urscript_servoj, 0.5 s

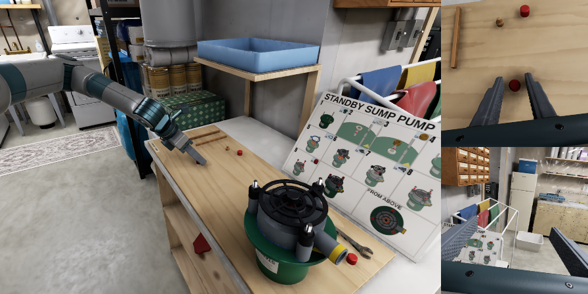R joints 45 75 9 142 -116 72 47, 520 -381 537, 98 19 -7, 18 -98 -3, 128. L joints 77 67 -98 127 -141 65 76, 593 360 31, 57 3 -82, 6 -100 0, 38. Torso joints 661. Base. Camera 298 -293 491, 44 74 -50, 86 -52 -1
servoj([0.7882, 1.3026, 0.1514, 2.4713, -2.0254, 1.2572, 0.8230]) # right
rq_move(0) # right
servoj([1.3497, 1.1770, -1.7175, 2.2080, -2.4661, 1.1320, 1.3338]) # left
rq_move(179) # left
set_torso([0.661])
set_base([0.000, 0.000, 0.0000])

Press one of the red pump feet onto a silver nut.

servoj([0.7872, 1.3027, 0.1528, 2.4710, -2.0248, 1.2570, 0.8226]) # right
servoj([1.3752, 1.1853, -1.7013, 2.2290, -2.4319, 1.1530, 1.3175]) # left
rq_move(255) # left
set_base([0.000, 0.000, -0.0005])
